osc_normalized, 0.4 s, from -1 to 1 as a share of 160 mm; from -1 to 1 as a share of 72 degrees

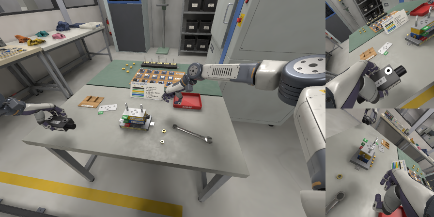R 645 -75 93, -1 0 -100, 36 93 0, 16, tips 17 25 107, 17 69 108, 6 44 74, -10 40 66, -22 39 60. L 525 474 94, -12 -16 -98, -96 28 7, 50, tips 15 -16 124, 21 -82 126, 4 -81 125, -12 -80 122, -27 -78 109. Base. Head -2 43. Camera 133 -3 533, 73 -3 -68, -4 -100 0

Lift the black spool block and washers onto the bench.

[0.000, 0.000, 0.000, 0.000, 0.000, 0.000, 0.66, 0.000, 0.000, 0.000, 0.000, 0.000, 0.000, 0.000, 0.000, 0.000, 0.000, 0.000, 0.000, 0.000, 0.000, 0.000, -0.029, 0.135, -0.322, 0.000, 0.000, 0.000, 0.27, 0.000, 0.000, 0.000, 0.000, 0.000, 0.000, 0.000, 0.000, 0.000, 0.000, 0.000, 0.000, 0.000, 0.000, 0.000, 0.000, 0.000, 0.000, 0.000, 0.000]
